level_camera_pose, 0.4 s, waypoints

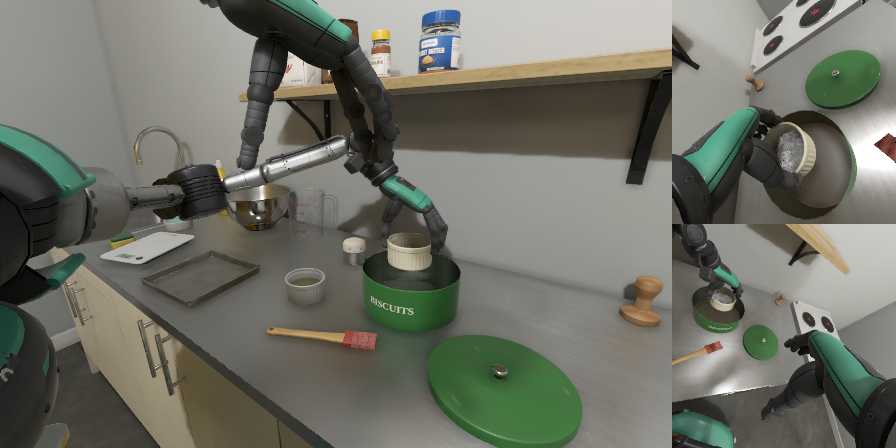R -22 33 308, 0 100 0, 95 0 30, 96, tips 15 -12 123, 21 106 124, 4 106 125, -13 107 122, -28 104 102. L 136 253 602, -1 100 1, -93 -2 37, 81, tips 15 0 124, 21 -95 125, 4 -96 125, -13 -92 122, -27 -92 108. Camera 1301, -1 32 95, 100 4 0
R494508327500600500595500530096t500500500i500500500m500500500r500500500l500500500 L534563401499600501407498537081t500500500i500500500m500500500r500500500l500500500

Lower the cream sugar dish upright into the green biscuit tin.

L534574401499600501407498537066t500476500i500513501m500507500r500503500
